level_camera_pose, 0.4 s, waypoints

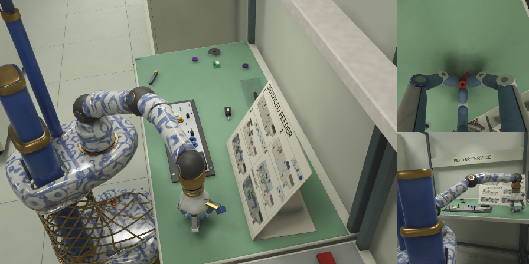R -76 1085 789, -1 100 -1, -88 -1 -47, 16, tips 0 -17 131, 13 8 131, -13 7 131. Base. Camera 1093, -4 67 74, 100 7 0
R481771447499600499412499453016t500500500i500500500m500500500 B500500500

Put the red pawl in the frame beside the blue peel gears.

R481772447499600499412499453016t500501501i500500502m500501502
